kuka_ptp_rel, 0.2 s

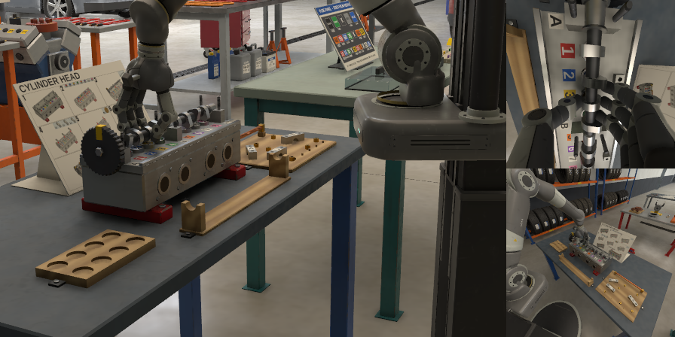R joints 2 32 -13 101 -5 48 -4, 636 -126 176, 11 -6 -99, 89 -44 13, 28, tips 0 -25 175, 30 25 178, 0 26 178, -30 19 178. Torso joints 806. Base. Camera 327 1646 614, 3 -96 -29, -100 -3 -1

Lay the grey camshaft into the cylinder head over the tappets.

PTP_REL {A1 0.02, A2 0.55, A3 0.10, A4 -0.07, A5 0.26, A6 -0.50, A7 0.15}
GRIP(13.1)
SET_thumb({thumb_x 0.0, thumb_y -26.6, thumb_z 14.5})
SET_index({index_x 0.0, index_y 15.0, index_z 6.7})
SET_middle({middle_x 0.0, middle_y 15.0, middle_z 5.8})
SET_ring({ring_x 0.0, ring_y 11.8, ring_z 5.0})
